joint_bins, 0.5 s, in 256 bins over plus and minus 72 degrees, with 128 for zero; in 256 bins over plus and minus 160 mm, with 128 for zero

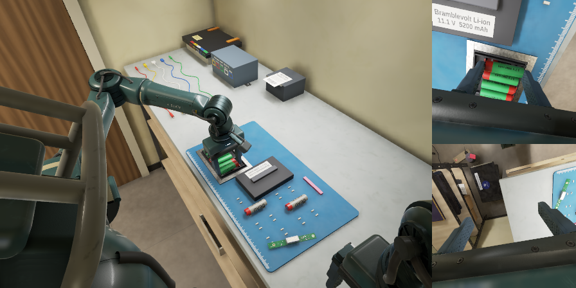R joints 137 50 -106 112 -55 98 -120, 362 -205 239, 0 0 -100, 0 100 0, 110. L joints 111 61 -115 112 -85 79 -42, 434 286 40, 6 0 -100, -100 0 -6, 64. Torso joints 315. Base. Camera 190 -206 634, 29 68 -68, 87 -48 -10

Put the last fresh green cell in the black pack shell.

128 128 128 128 128 128 128 255 125 125 128 123 131 128 125 125 128 128 128 128
